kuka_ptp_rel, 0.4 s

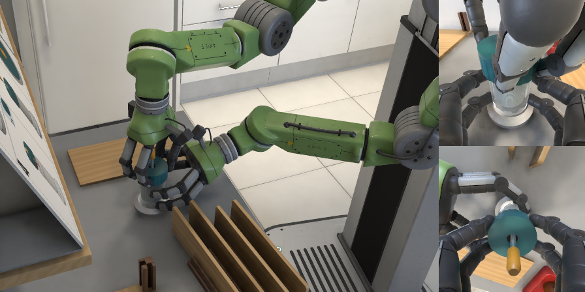R joints -34 46 7 54 129 135 124, 565 122 93, 1 0 -100, 78 63 0, 41, tips 19 -28 146, 18 29 146, -18 29 146, -18 -28 146. L joints -28 -27 33 81 101 49 -29, 563 120 43, 93 21 -30, 22 -98 -1, 42, tips 18 27 145, 18 -31 147, -18 -32 147, -18 28 144. Torso joints 658. Camera 708 989 865, -23 -74 -63, -97 25 6

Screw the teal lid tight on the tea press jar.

R: PTP_REL {A1 0.00, A2 0.13, A3 -0.15, A4 -0.13, A5 0.20, A6 -0.29, A7 -0.06}
R: GRIP(45.4)
R: SET_thumb({thumb_x 0.2, thumb_y -23.4, thumb_z 7.2})
R: SET_index({index_x -1.0, index_y 33.9, index_z 11.3})
R: SET_middle({middle_x -1.0, middle_y 33.2, middle_z 12.1})
R: SET_ring({ring_x -1.0, ring_y -31.5, ring_z 11.3})
L: GRIP(45.9)
L: SET_thumb({thumb_x 0.0, thumb_y 21.1, thumb_z 6.5})
L: SET_index({index_x -1.0, index_y -37.2, index_z 14.5})
L: SET_middle({middle_x -1.0, middle_y -37.3, middle_z 14.3})
L: SET_ring({ring_x -1.0, ring_y 30.3, ring_z 10.1})
